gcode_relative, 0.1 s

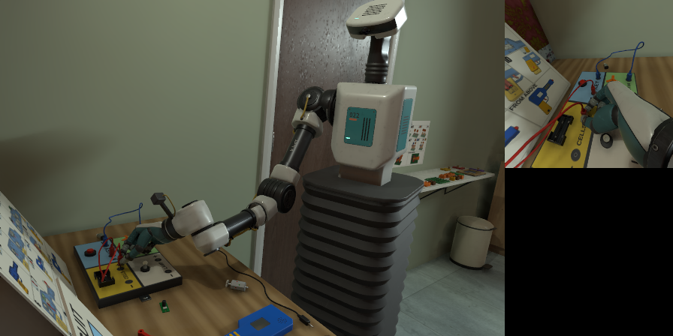R 616 -372 52, 68 -22 -70, -31 -95 -1, 1, tips 16 35 124, 16 57 125, 7 44 65, -10 43 57, -21 41 53. Base. Camera 1079 367 501, -78 -58 -22, -61 79 7

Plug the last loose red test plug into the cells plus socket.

G91 G1 X0.3 Y0.1 Z-1.2 A0.3 B0.0 C0.0 S0.0
M100 (thumb) 0.6 5.2 -2.6
M100 (index) 1.4 -5.2 -3.1
M100 (middle) 0.0 0.0 -1.1
